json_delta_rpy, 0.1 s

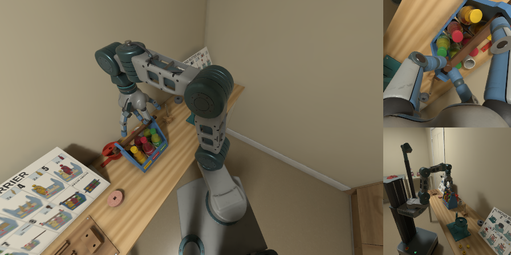R 421 293 299, 0 0 -100, 74 67 0, 11, tips 0 -14 157, 98 0 156, 0 16 157, -97 0 156. Base. Camera 13 149 732, 59 -11 -80, -19 -98 0

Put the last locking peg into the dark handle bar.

{"arm": {"position": {"x": 21.0, "y": -7.0, "z": -2.0}, "rotation": {"roll": 0.0, "pitch": -0.4, "yaw": 0.8}, "grip": 0.00}}
